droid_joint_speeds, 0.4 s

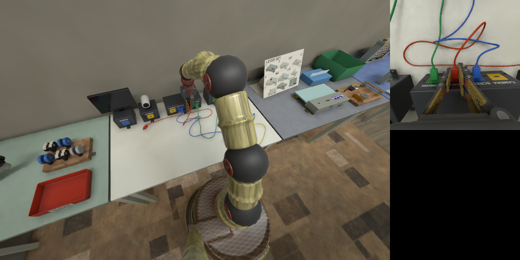R joints -7 27 16 82 0 56 0, 673 74 57, 0 0 -100, -11 99 0, 18. Torso joints 68. Base. Camera 41 176 746, 53 -12 -84, -22 -98 0

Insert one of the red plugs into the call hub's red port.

[0.00, -0.04, 0.01, 0.04, 0.00, -0.02, 0.00, 0.94, 0.000, 0.000, 0.000, 0.000]
